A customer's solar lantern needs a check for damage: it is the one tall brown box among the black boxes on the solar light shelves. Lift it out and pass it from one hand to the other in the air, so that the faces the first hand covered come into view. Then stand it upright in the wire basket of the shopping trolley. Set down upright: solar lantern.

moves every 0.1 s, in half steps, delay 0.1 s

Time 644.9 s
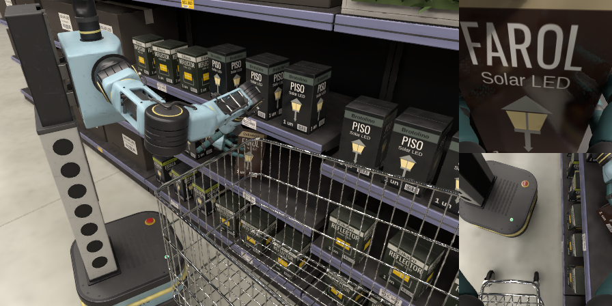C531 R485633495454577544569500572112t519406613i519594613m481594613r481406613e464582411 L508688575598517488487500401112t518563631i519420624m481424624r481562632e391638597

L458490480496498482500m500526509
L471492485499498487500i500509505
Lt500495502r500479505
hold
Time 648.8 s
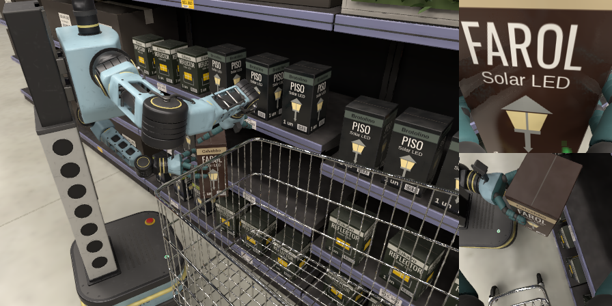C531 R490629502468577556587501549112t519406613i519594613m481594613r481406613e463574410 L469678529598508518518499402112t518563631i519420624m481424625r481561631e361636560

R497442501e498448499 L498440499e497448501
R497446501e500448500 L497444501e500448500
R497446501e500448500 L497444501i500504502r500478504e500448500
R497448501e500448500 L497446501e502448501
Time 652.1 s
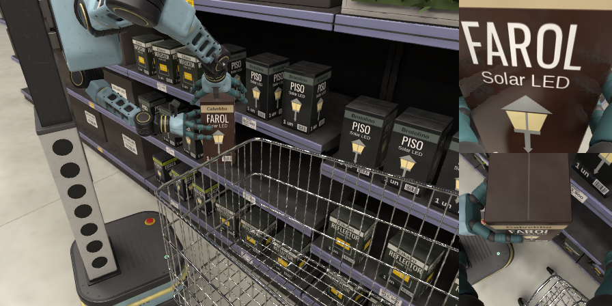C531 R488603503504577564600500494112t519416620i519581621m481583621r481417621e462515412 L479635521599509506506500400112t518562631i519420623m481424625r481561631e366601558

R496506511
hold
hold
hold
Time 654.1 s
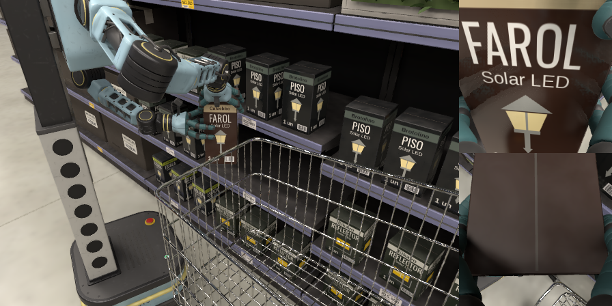C531 R489614513504577564600500493112t519434630i519568629m481568629r481433630e459550410 L480634520600509504504500400112t518562631i519420623m481424625r481561632e367601558

hold
Rr500523505 Lr499477504
Rm500476506 Lr499477504
Lr499477504
Lr499477504
Lr499477504
Lr499477504
Lr499477504
Lr499477504
R497498501 Lr499477504
R497494501 Lm500532510r499477504
Lr499477504
R497494503 Lr499477504
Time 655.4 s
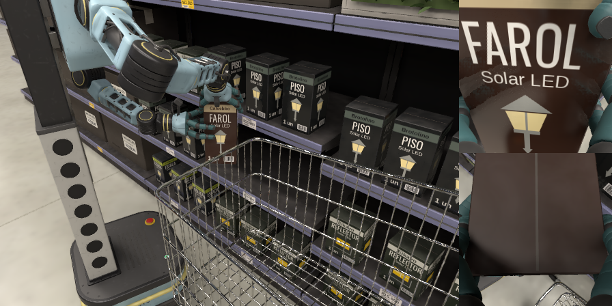C531 R489613513504577564600500493112t519436631i519567630m481567630r481435630e459550410 L480634520600508504504500400112t518562631i519420623m481423624r481561632e367601558

Lr499477504
Lr499477504
Lr499477504
Ri500471506r500520505 Lr499477504
Lr499477504
Re492514499 Lr499477504
Re477536498 Lr499477504
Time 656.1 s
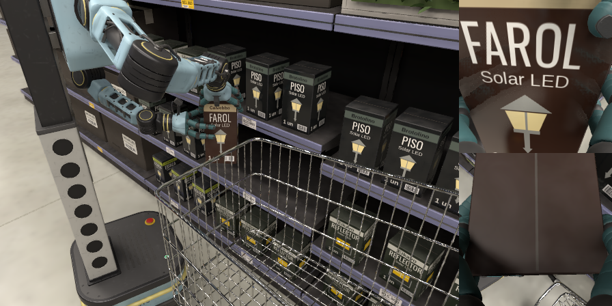C531 R489613513504577564600500493112t519436631i519567630m481567630r481435630e459551410 L480634520600509504504499400112t519562631i519420623m481423624r481560632e367601558

Re463558501 Lr499477504
Re453574506 Lr499477504
Re448580513 Lr499477504
Re460560511 Lr499477504
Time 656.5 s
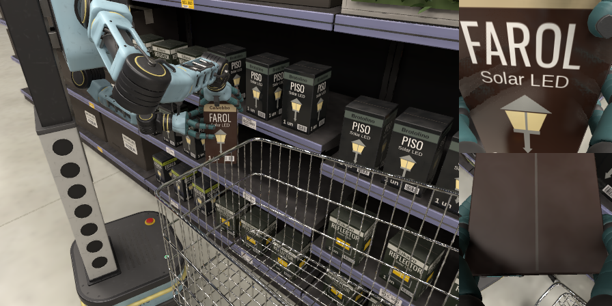C531 R489613513504577564600500493112t519436631i519567630m481567630r481435630e452562411 L480634520600509504504499400112t519562631i519420623m481423624r481560632e367601558

Lr499477504
Lr499477504
Lr499477504
Lr499477504
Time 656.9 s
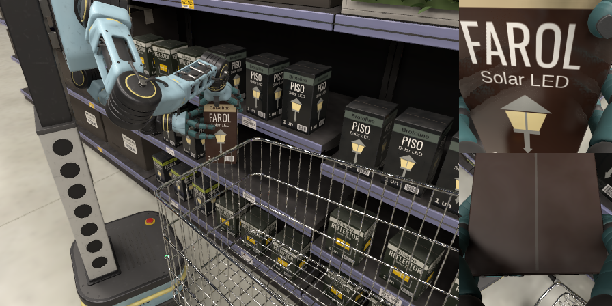C531 R489613513505577564600500493112t519436631i519567630m481567630r481435630e449566412 L480634520600509504504499400112t519562631i519420623m481423624r481560632e367601558

Li499501501r499477504
Lm500531510r499479504
L496500500500500500500t500498501i500501501m500514506r500490503
Lt500501500i500500499m500499500r500501500
Lt500502500i500498498m500498498r500502500
Lt500504500i500496497m500496498r500504500
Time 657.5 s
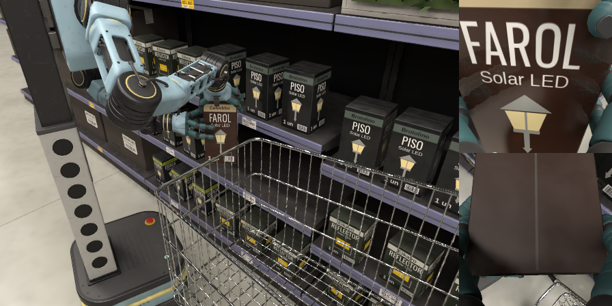C531 R489613513504577564600500493112t519436631i519567630m481567630r481435630e449566412 L480634520599509504504499400112t519564631i519418622m481421623r481563631e367601558

L497498501t500517491i500489492m500488492r500516492
Ri500470506r500520505 Lt500524486i500488492m500485490r500524486
Lt500516489i500495496m500490492r500520487
Lt500506496i500503502m500499499r500509494
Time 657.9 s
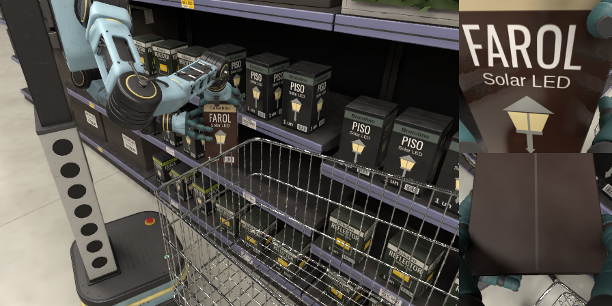C531 R489613513505577564600500493112t519436631i519566630m481567630r481435630e449566412 L480634520600509504504499400112t519585619i519408615m481409615r481583621e367601558

Lt500499500i500508505m500505503r500501499
Lm500506504
L485498499
L464498499
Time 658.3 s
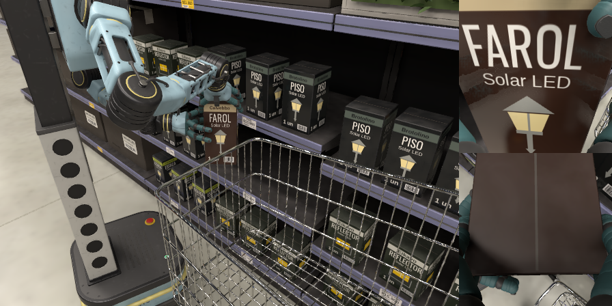C531 R489613513504577564600500493112t519436631i519566630m481567630r481435630e449566412 L480634520600509504504499400112t519583621i519415619m481415619r481585620e367601558

L433498497m500501500
L403500496
L386500496e426490528
L382500495e427486531
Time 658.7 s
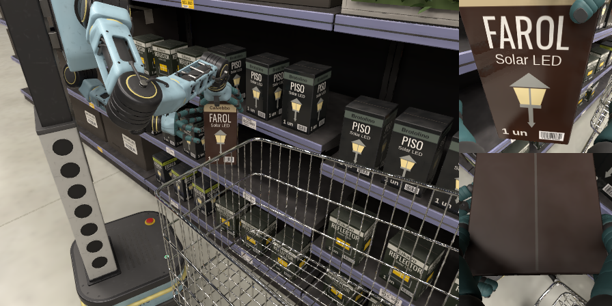C531 R489613513504577564600500493112t519436631i519566630m481567630r481435630e449566412 L466634519599509504504499400112t519582621i519416620m481417620r481585620e356600561

L397498496e439486527
R498496499 L420498498
Rr501519505 L448498498
hold
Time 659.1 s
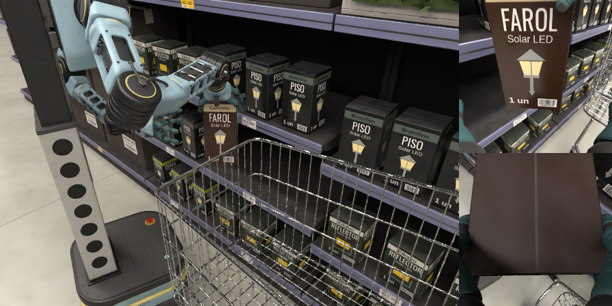C531 R489613513505577564600500493112t519436631i519566630m481567630r481435630e449566412 L451634519599509504504499400112t519582621i519416620m481417620r481585620e346597565

L489500500
hold
hold
R497492501
R498476493502498501500
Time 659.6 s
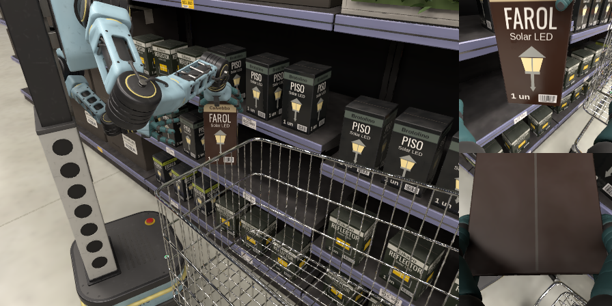C531 R489613513505577564600500493112t519436631i519566630m481567630r481435630e449566412 L450634518600509504504499400112t519582621i519416620m481417620r481585620e346597565

R499454485502496501500
R503422475501494498500e495464479
R504394467e488470481
R505374463501496498500
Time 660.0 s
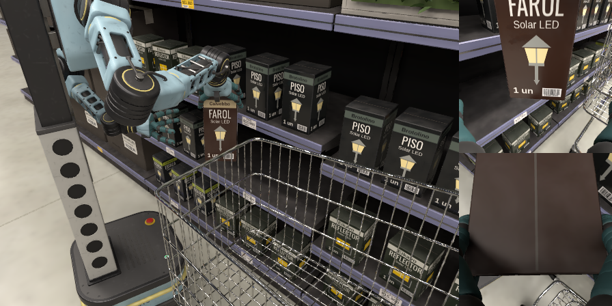C531 R490605510503577564600500495112t519436631i519566630m481567630r481435630e448561409 L450634518600509504504499400112t519582621i519416620m481417620r481585620e346597565

R504366461
R505366457502502501500
R505366451502506501500
R506370443501512498500
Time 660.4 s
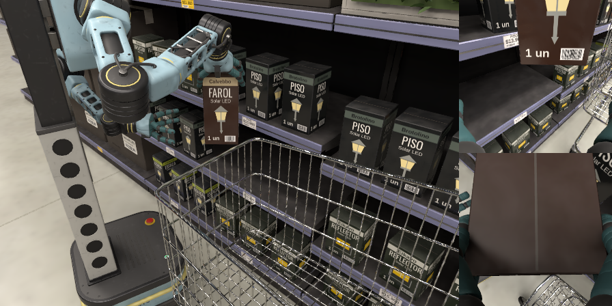C531 R491583503503577564600500496112t519436631i519566630m481567630r481435630e446561408 L450634518600509504504499400112t519582621i519416620m481417620r481585620e346597565

R508374433501516498500i501469507m501476506r501518505
R510386421501522498500
R512396409502528501500
R515412395502536501500
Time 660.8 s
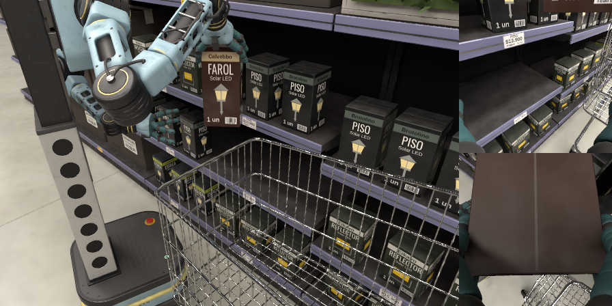C531 R493562491510577563599499486112t519436631i519566630m481566630r481434630e445563409 L450634518600509504504499400112t519582621i519416620m481417620r481585620e346597565

R517428385502540501500e476522502
R520446375501544498500e470520502
R522464370501546498500e457512495
R528482367500548500500e445504488
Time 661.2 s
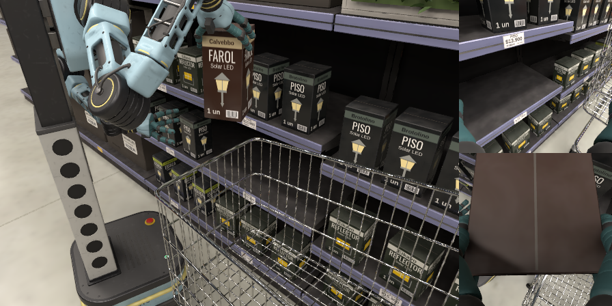C531 R497551471525576560593499463112t519435631i519566631m481566630r481434630e440566409 L450634518600509504504499400112t519582621i519416620m481417620r481585620e346597565

R532496367500550500500e441498487
R536510368500550500500e436498489
R538520369500550500500e439498492
R541532372498550499500e448504498
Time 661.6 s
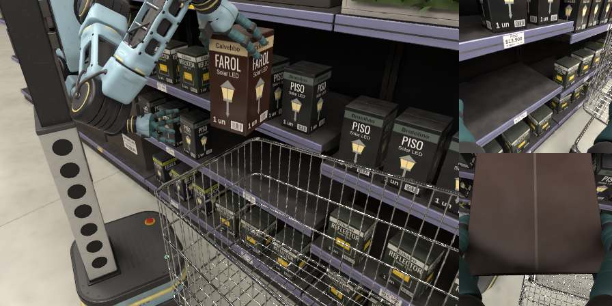C531 R503551448541576551579500438112t519435631i519566631m481566630r481434630e430566407 L450634518600509504504499400112t519582621i519416620m481417620r481585620e346597565

R546542376499548497500e459510502
R547552383499548497500e468514507
R552562389499546497500e474514507
R553570396498544499500e487520512
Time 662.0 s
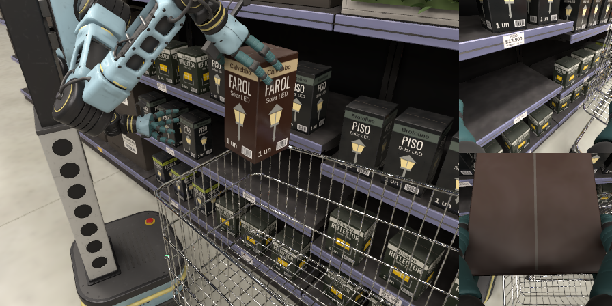C531 R512559427553575538559499419112t519435631i519566631m481566630r481434630e424568408 L450634518600509504504499400112t519582621i519416620m481417620r481585620e346597565

R555578403498542499500
R555588414499540497500
R556596423499538497500
R554604435499534497500
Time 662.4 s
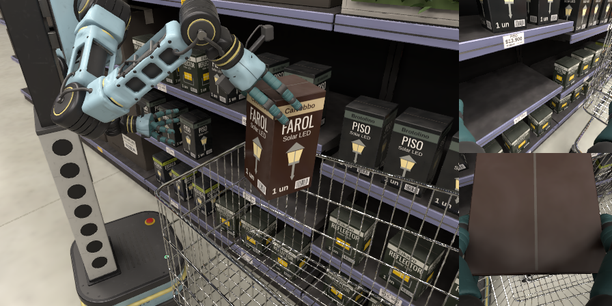C531 R522573410561576524538499408112t519435631i519566631m481566630r481434630e424571410 L450634518600509504504499400112t519582621i519416620m481417620r481585620e346597565

R552610445499532497500
R546618457499526497500t499517505i501469506m501477506r501519505
R540624468498522499500
R531630479498516499500e508526518
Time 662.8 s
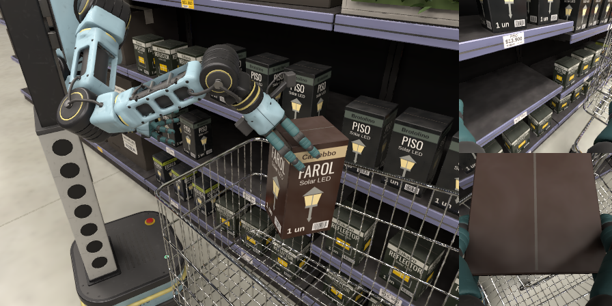C531 R531593400564576514522499402112t518435631i519566631m481566630r481434630e426575412 L450634518600509504504499400112t519582621i519416620m481417620r481585620e346597565

R521634489e507526522
R511636493499506497500e506530525
R505636498e509532529
R499638502e512534530
